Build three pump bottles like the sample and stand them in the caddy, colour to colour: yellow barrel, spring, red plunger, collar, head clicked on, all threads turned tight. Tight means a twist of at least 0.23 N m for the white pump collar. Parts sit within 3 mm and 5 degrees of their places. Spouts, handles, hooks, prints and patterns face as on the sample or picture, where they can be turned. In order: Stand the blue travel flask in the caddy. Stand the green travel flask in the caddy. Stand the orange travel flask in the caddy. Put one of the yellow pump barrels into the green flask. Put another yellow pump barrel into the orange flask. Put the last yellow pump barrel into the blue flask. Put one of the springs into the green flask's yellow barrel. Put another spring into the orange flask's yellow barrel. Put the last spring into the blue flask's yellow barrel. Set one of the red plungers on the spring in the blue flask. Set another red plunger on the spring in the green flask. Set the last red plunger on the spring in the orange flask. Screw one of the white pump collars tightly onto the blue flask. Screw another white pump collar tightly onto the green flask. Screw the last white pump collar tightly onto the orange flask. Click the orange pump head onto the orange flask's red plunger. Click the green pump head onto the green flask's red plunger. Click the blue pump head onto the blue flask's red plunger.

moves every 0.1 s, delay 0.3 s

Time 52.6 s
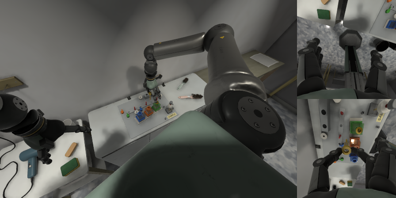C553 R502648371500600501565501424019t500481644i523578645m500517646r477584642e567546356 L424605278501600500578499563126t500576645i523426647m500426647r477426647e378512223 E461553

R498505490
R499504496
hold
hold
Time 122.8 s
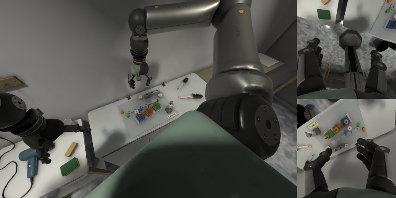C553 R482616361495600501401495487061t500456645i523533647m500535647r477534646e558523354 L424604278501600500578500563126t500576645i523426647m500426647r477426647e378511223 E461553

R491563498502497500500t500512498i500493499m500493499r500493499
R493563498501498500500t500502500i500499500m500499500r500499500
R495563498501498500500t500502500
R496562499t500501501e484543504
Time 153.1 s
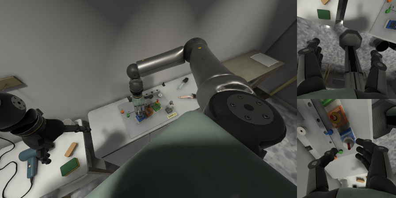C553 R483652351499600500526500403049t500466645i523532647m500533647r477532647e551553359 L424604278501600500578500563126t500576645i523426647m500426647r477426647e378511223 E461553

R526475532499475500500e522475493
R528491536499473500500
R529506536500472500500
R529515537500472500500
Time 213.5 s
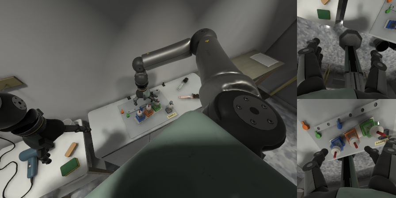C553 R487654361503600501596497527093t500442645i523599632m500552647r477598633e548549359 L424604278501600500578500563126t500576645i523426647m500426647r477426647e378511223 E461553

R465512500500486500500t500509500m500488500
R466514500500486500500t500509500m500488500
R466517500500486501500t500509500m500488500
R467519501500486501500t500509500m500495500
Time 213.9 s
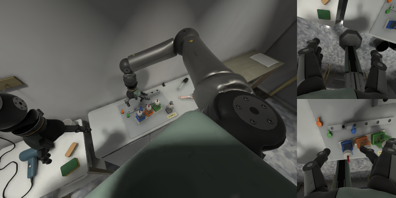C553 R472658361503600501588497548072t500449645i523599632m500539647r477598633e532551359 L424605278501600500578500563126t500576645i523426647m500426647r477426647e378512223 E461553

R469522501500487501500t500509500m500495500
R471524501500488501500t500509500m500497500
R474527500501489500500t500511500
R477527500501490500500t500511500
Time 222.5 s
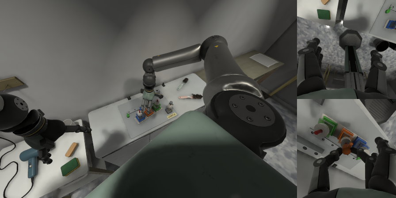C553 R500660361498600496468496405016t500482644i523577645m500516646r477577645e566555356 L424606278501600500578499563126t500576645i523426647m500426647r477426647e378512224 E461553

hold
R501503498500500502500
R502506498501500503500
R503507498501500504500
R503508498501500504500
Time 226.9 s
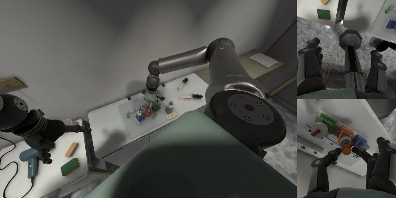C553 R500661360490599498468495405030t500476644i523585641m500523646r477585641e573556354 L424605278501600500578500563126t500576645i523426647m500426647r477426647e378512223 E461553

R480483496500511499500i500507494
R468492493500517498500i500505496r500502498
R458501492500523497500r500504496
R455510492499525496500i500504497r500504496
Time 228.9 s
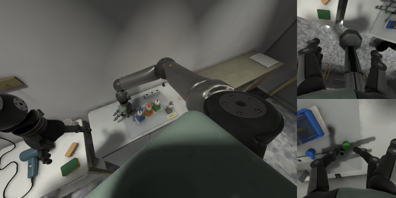C553 R457687354498600499407498463034t500474645i523603629m500525646r477599632e521577352 L424605278501600500578499563126t500576645i523426647m500426647r477426647e378512223 E461553

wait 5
R501505499
R501511499
R501512499
R500510499t500501500m500499500r500503497
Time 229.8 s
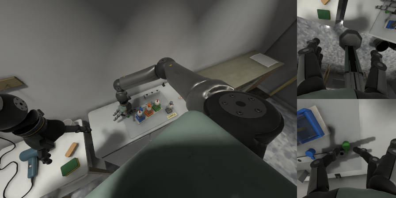C553 R457688354498600499407498463034t500474645i523603629m500525646r477599632e521577352 L424605278501600500578499563126t500576645i523426647m500426647r477426647e378512223 E461553

R501507499t500505500m500495500
R501504499m500492500
Rt500505500m500495500
Rt500505500m500495500
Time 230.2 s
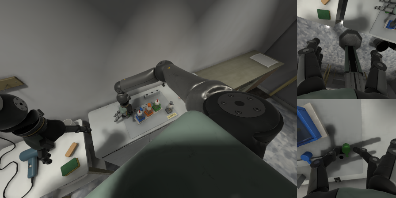C553 R457693354498600499407498463032t500475645i523603629m500524646r477599633e520580351 L424605278501600500578499563126t500576645i523426647m500426647r477426647e378512223 E461553

Rt500505500m500496500r500504496
Rt500502500m500499500
Rt500511496i500497503m500482493r500503498
R501499499t500522489i500494505m500466481r500499500
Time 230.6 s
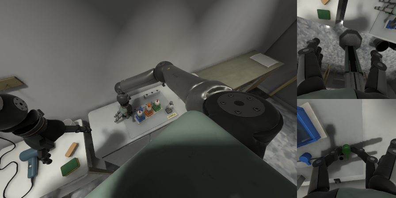C553 R457693354498600499407498463021t500480645i523603629m500518647r477598633e520580351 L424605278501600500578499563126t500576645i523426647m500426647r477426647e378512223 E461553

Rt500529485i500494505m500458473r500496503
Rt500527486i500494505m500461475r500494505
Rt500528485i500494505m500459474r500494505
Ri500494505r500493505
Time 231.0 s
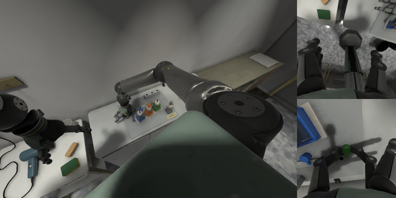C553 R457693354498600499407498463016t500482644i523598633m500516646r477597634e520580351 L424605278501600500578499563126t500576645i523426647m500426647r477426647e378512223 E461553

R501498499t500529485i500493505m500458472
R501492499
R501483500501499500500m500457472r500496502
R504470501500494500500i500497502r500495503e507480508
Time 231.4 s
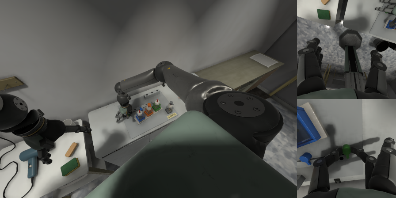C553 R457693354498600499407498463016t500482644i523592638m500516646r477590639e520580351 L424605278501600500578499563126t500576645i523426647m500426647r477426647e378512223 E461553

R509461501500487500500e512473511
R515458504500478500500i500497502r500495503e517469512
R520462505500471500500
R523467506499467500500i500499500r500498501
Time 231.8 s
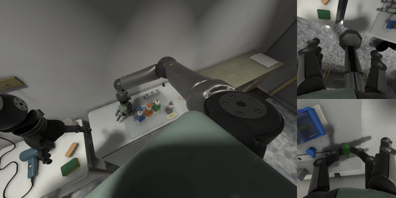C553 R459682354498600499411498454016t500482644i523588641m500516646r477585642e524573354 L424605278501600500578499563126t500576645i523426647m500426647r477426647e378512223 E461553

R524472506499464500500
R525477506500463500500
R524479506500463500500t500528485i500497501r500499500
R525481506500462499500i500495502
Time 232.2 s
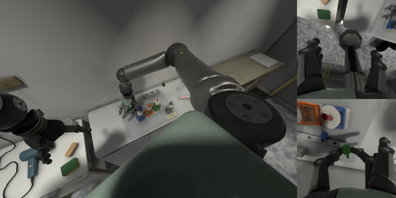C553 R468667357498600498443497418016t500482644i523585642m500516646r477582644e534561358 L424605278501600500578499563126t500576645i523426647m500426647r477426647e378512223 E461553

R525483506500461499500e516481501
R525485506500461500500i500495502r500498501e517481501
R525486506499461500500
R525488506499461500500
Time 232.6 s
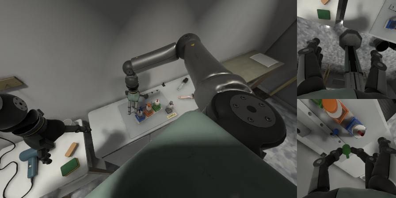C553 R478659360500600498497498400016t500482644i523581643m500516646r477581644e543553359 L424605278501600500578499563126t500576645i523426647m500426647r477426647e378512223 E461553

R525488506500461500500
R526489506500460500500
R526490506500459500500
R526491506500459500500t500529485i500499501m500456471r500499500e520489496
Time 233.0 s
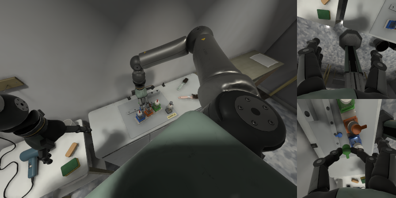C553 R489654363501600498552498415016t500482644i523579644m500516646r477579645e553547359 L424606278501600500578499563126t500576645i523426647m500426647r477426647e378512223 E461553

R526491506500460500500
R525492506500460500500
R525494506500460500500
R526495505499459500500
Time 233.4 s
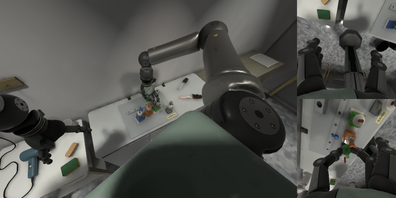C553 R500650366502600499592498460016t500482644i523578645m500516646r477578645e563543357 L424606278501600500578499563126t500576645i523426647m500426647r477426647e378512223 E461553

R526496506500460500500e524504492
R523498505500465500500
R519499504500470500500
R513501502500479500500
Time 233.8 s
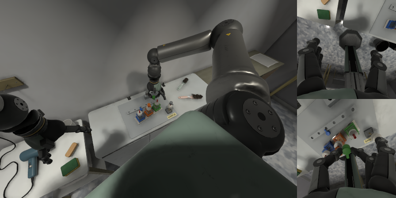C553 R511648370502600500598498518016t500482644i523578645m500516646r477578645e573542353 L424605278501600500578499563126t500576645i523426647m500426647r477426647e378512223 E461553

R507504501500487499500
R503504500
R500502499500498500500
R500501498
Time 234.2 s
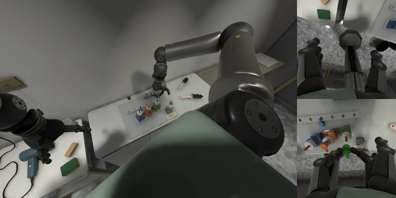C553 R517649372502600501586497550016t500482644i523578645m500516646r477578645e578543352 L423605278501600500578500563126t500576645i523426647m500426647r477426647e377512223 E461553

hold
hold
hold
hold
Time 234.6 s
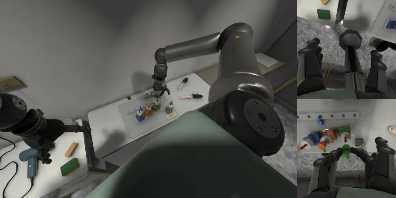C553 R518650371502600501586498551016t500482644i523578645m500516646r477578645e578543351 L424605278501600500578500563126t500576645i523426647m500426647r477426647e378512223 E461553

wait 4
R498502500502500500500
R497507501504500500500
R498514501e496511503
R499518500e496515503
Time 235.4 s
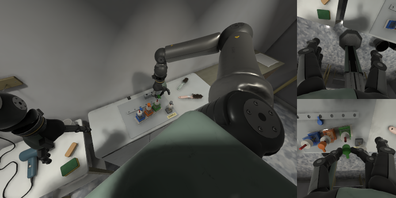C553 R517650372502600502586497551016t500482644i523578645m500516646r477578645e578544352 L424605278501600500578500563126t500576645i523426647m500426647r477426647e378512223 E461553

R500517499e496512503
R499511499501500501500e497506501
R500506498
R500503498
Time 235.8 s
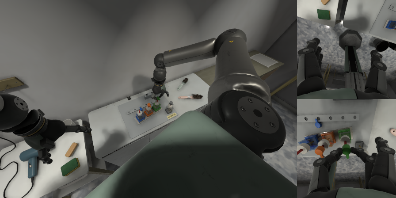C553 R517659372502600504586496551016t500482644i523578645m500516646r477578645e577550352 L424606278501600500578500563126t500576645i523426647m500426647r477426647e377512223 E461553

hold
hold
hold
hold
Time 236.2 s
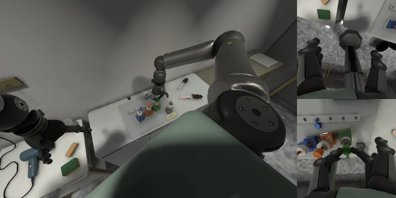C553 R517660373501600505586496551016t500482644i523578645m500516646r477578645e577550353 L424606278501600500578499563126t500576645i523426647m500426647r477426647e377512224 E461553

hold
hold
hold
R502504498e499507501
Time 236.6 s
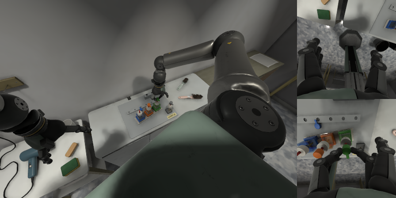C553 R517660373501600505586496551016t500482644i523578645m500516646r477578645e577550353 L424606278501600500578499563126t500576645i523426647m500426647r477426647e377512224 E461553

R502506499e498507502
R502507499499500499500
R502508499
R502510498
R503511498
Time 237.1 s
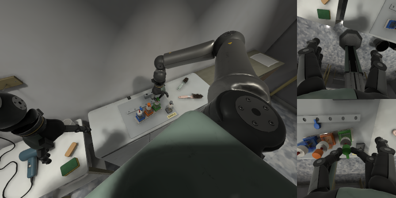C553 R517659373502600505586496551016t500483644i523578645m500516646r477578645e577550353 L424604278501600500578499563126t500576645i523426647m500426647r477426647e378511224 E461553

R504511498
hold
hold
hold
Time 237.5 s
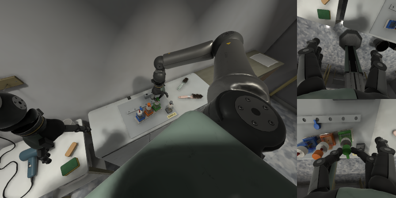C553 R516660374502600505586496551016t500483643i523578645m500517645r477578645e576551354 L423605279501600500578499563126t500576645i523426647m500426647r477426647e378512224 E461553

hold
R504510498
R504511498
R504512498
R504512498
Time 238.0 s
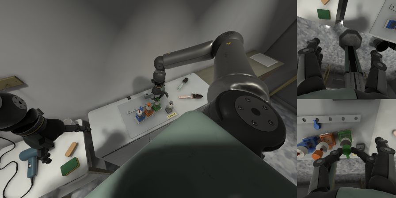C553 R517660374502600505586496551016t500483643i523578645m500517645r477578645e576551354 L423605279501600500578499563126t500576645i523426647m500426647r477426647e378512224 E461553

hold
hold
hold
hold
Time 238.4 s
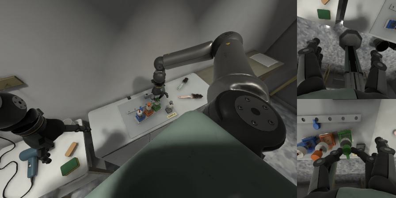C553 R517661374502600505586496551016t500483643i523578645m500517645r477578645e576551354 L423605279501600500578499563126t500576645i523426647m500426647r477426647e378512224 E461553

hold
hold
R502504499t500521490m500466482
R502499499t500506498m500489497
R501499499t500499500m500500501
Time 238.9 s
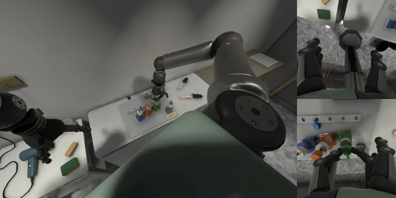C553 R517661374502600505586496551016t500483643i523578645m500517645r477578645e576551354 L423605279501600500578499563126t500576645i523426647m500426647r477426647e378512224 E461553

hold
Rm500500499
Rt500499500m500500499
Rt500497500m500502499
